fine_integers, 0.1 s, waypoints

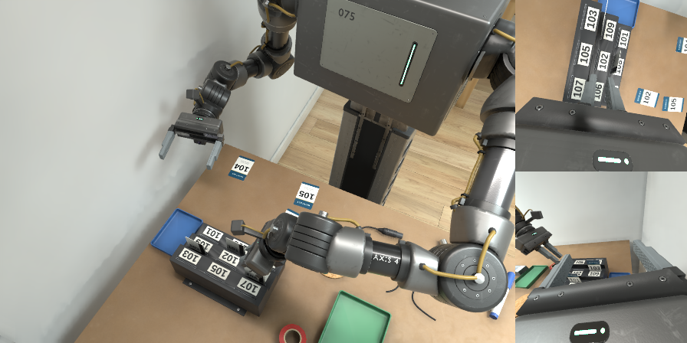R 421 -284 232, 93 37 -7, 37 -93 3, 110. L 504 -39 144, 7 -49 -87, -99 -15 0, 18. Base. Camera 783 219 964, -47 -37 -80, -59 80 -3
42131,-28443,23230,-20978,-4342,-19684,11000,50360,-3927,14425,20807,-17933,5586,1800,0,0,0

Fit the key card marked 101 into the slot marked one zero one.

42212,-28582,23218,-20975,-4331,-19679,11000,47915,-10711,11425,20766,-17858,5609,1800,98,1,0
